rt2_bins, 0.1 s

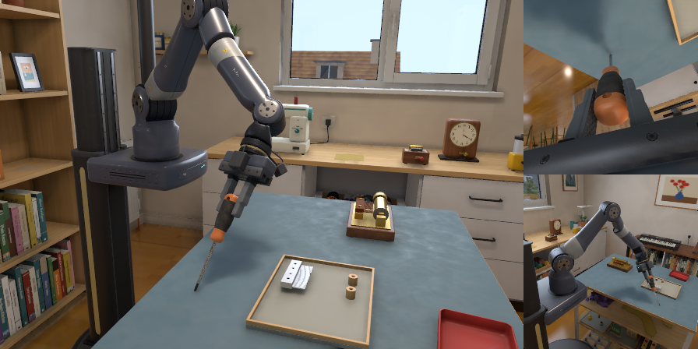R 469 -366 142, -18 -59 -79, 95 -30 1, 31. Base. Camera 779 -1085 422, -31 92 -26, 95 32 2

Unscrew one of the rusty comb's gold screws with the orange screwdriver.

0 131 133 138 130 126 125 205 128 128 128
